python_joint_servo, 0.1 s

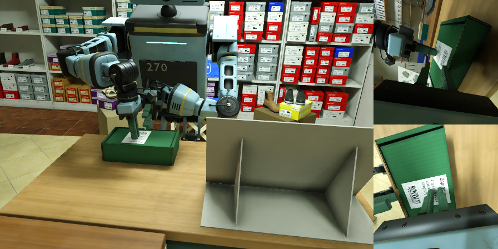R joints 102 16 -83 77 84 -86 -30, 550 -38 85, 0 13 -99, 100 1 0, 12. L joints 64 9 -86 117 -31 -104 -12, 448 -27 100, 96 1 -27, -27 -1 -96, 29. Torso joints 456. Base. Camera 1448 227 494, -92 -9 -37, -11 99 2
right.servo_j([1.774, 0.284, -1.456, 1.349, 1.470, -1.493, -0.529])
right.gripper.move(0.012)
left.servo_j([1.126, 0.148, -1.507, 2.035, -0.543, -1.823, -0.207])
left.gripper.move(0.029)
torso.move(0.456)
base.move(0.000, 0.000, 0.000)

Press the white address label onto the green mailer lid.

right.servo_j([1.751, 0.320, -1.461, 1.452, 1.453, -1.487, -0.462])
left.servo_j([1.142, 0.260, -1.410, 2.201, -0.401, -1.864, -0.276])
left.gripper.move(0.050)
